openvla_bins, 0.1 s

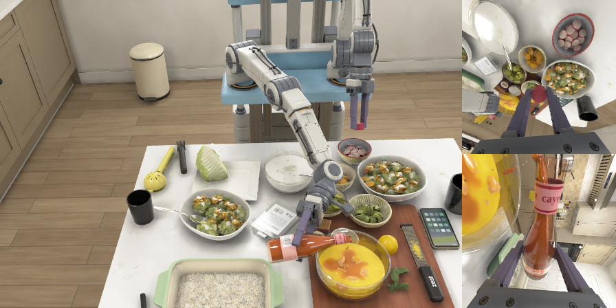R 164 233 1113, -42 72 -55, -22 -67 -71, 62. L 388 -90 1384, 2 97 23, 86 -14 49, 30. Camera 1035, -6 -78 -62

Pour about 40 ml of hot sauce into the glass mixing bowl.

128 128 128 128 128 128 164 128 128 128 128 128 128 80
